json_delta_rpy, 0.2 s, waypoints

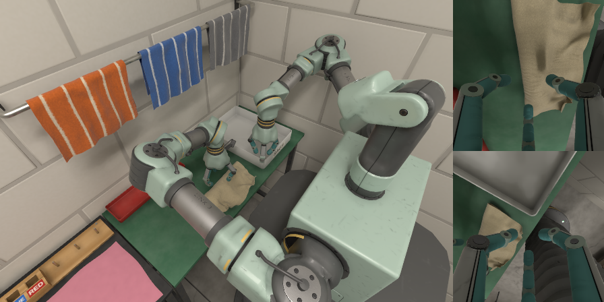R 357 -214 944, 0 0 -100, -100 0 0, 39, tips 0 -28 146, 23 14 147, -24 14 146. L 456 -61 881, -1 0 -100, -89 -45 1, 63, tips 0 40 147, 34 -20 146, -34 -20 147. Base. Camera 49 362 1625, 45 -53 -72, -78 -62 -3

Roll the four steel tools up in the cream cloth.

{"right": {"position": {"x": 0.0, "y": -0.1, "z": 0.0}, "grip": 0.28, "thumb": {"thumb_x": 0.0, "thumb_y": -0.3, "thumb_z": -0.1}, "index": {"index_x": 0.4, "index_y": 0.1, "index_z": 0.1}, "middle": {"middle_x": -0.3, "middle_y": 0.1, "middle_z": 0.1}}, "left": {"position": {"x": 2.0, "y": -0.3, "z": -3.4}, "rotation": {"roll": 0.1, "pitch": 0.1, "yaw": -10.0}, "thumb": {"thumb_x": 0.0, "thumb_y": 0.3, "thumb_z": 0.0}, "index": {"index_x": 0.3, "index_y": -0.3, "index_z": 0.1}, "middle": {"middle_x": -0.3, "middle_y": -0.3, "middle_z": 0.1}}}
